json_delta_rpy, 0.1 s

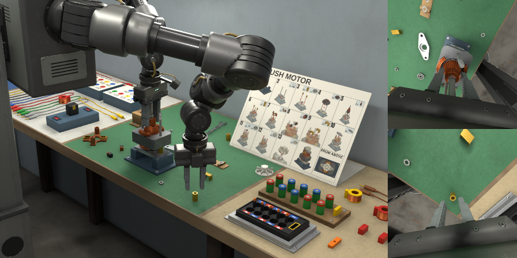R 341 -321 934, 1 0 -100, 87 -50 0, 30. L 379 -47 1031, 0 0 -100, -96 -28 0, 39. Base. Camera -479 -1361 1678, 57 72 -40, 79 -61 1

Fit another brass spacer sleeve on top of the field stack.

{"right": {"position": {"x": 0.6, "y": 0.6, "z": -7.1}}}
